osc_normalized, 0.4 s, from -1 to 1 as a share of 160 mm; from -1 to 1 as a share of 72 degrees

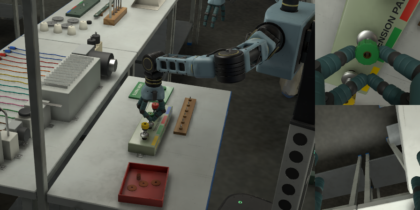R 425 -204 285, 0 0 -100, 0 100 0, 112, tips 19 -66 131, 19 66 131, -19 66 131, -19 -66 131. L 382 457 101, 0 0 -100, -79 -61 0, 21, tips 19 18 131, 19 -19 131, -19 -6 127, -19 6 127. Base. Camera -331 1830 981, 40 -79 -47, -88 -48 6

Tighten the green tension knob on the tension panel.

[0.000, 0.000, 0.000, 0.000, 0.000, 0.000, -1.00, 0.000, 0.000, 0.000, 0.000, 0.000, 0.000, 0.000, 0.000, 0.000, 0.000, 0.000, 0.000, 0.050, 0.007, 0.006, 0.001, 0.007, -0.341, 0.85, 0.001, 0.091, 0.031, 0.000, -0.134, 0.049, 0.000, -0.049, 0.021, 0.000, 0.050, 0.025, 0.000, 0.000, 0.000]
